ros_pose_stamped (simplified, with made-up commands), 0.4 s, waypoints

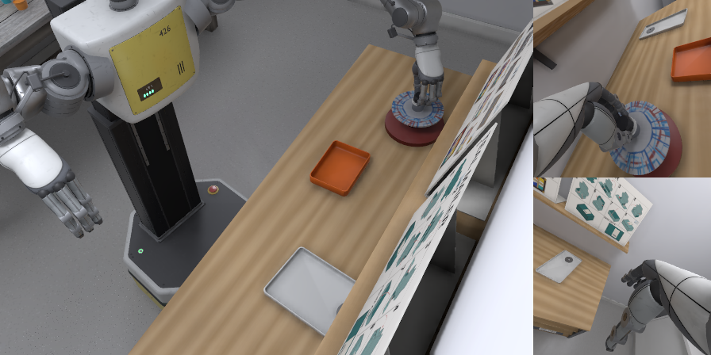R 442 -409 496, 0 0 -100, 100 0 0, 104, tips 9 -10 133, 25 112 135, 7 113 135, -11 113 131. L 575 544 123, -2 1 -100, -81 59 2, 26, tips 15 -31 133, 26 -73 135, 6 -74 135, -11 -68 131. Base. Camera 1070 -522 1187, -46 41 -78, 73 68 -7
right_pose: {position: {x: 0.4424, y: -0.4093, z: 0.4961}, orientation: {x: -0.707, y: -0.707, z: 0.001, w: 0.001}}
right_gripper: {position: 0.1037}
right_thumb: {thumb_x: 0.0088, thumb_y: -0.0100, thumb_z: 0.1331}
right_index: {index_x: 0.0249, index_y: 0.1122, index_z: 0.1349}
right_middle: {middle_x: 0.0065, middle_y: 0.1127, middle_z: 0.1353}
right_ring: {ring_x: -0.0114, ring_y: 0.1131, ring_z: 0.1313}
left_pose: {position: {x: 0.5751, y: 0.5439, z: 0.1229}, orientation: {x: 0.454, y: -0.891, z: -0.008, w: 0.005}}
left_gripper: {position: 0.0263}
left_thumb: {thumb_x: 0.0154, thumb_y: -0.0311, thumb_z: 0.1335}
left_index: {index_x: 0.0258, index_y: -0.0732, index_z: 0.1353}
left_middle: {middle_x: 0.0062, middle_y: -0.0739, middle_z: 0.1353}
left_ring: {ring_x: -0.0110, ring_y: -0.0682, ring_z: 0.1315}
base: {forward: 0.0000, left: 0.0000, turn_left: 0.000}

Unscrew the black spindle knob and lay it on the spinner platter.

right_pose: {position: {x: 0.4431, y: -0.4093, z: 0.4958}, orientation: {x: -0.707, y: -0.707, z: 0.001, w: 0.002}}
left_pose: {position: {x: 0.5755, y: 0.5431, z: 0.1231}, orientation: {x: 0.686, y: -0.727, z: -0.005, w: 0.001}}
left_gripper: {position: 0.0114}
left_thumb: {thumb_x: 0.0173, thumb_y: -0.0576, thumb_z: 0.1236}
left_index: {index_x: 0.0227, index_y: -0.0553, index_z: 0.1298}
left_middle: {middle_x: 0.0062, middle_y: -0.0621, middle_z: 0.1313}
left_ring: {ring_x: -0.0110, ring_y: -0.0685, ring_z: 0.1315}
base: {forward: 0.0001, left: 0.0000, turn_left: 0.000}
